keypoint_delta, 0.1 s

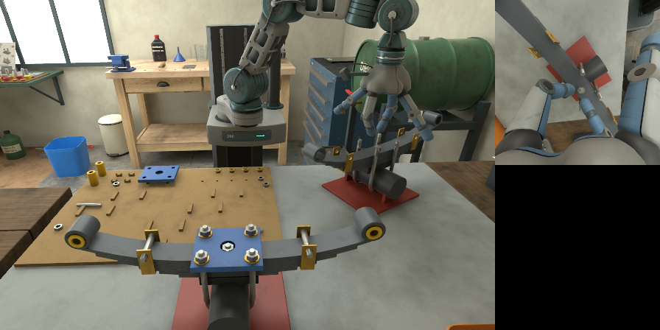R 327 285 737, 0 100 0, 79 0 61, 20, tips 0 -20 157, 125 0 138, 0 19 157, -124 0 138. Base. Camera 487, -1 46 89, 100 2 0

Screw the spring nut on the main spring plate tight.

R510503506506500489495500512t500500499i500500500m500500500r500500499 B500500500
